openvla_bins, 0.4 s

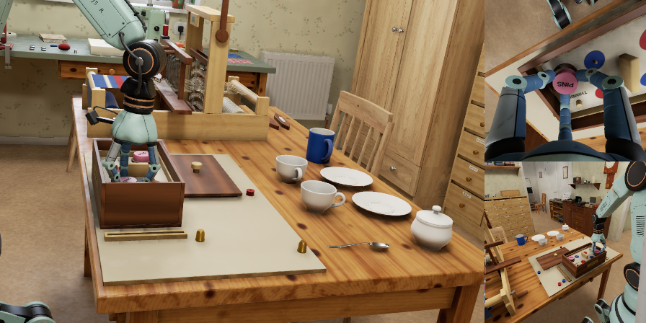R -237 39 1151, -20 94 28, 59 -11 80, 36, tips 0 -26 146, 23 13 146, -23 13 146. Base. Camera 524, 12 -94 -31

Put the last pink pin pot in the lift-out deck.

127 134 130 128 128 128 38 128 128 128 128 128 128 128 128 128 128 128 128
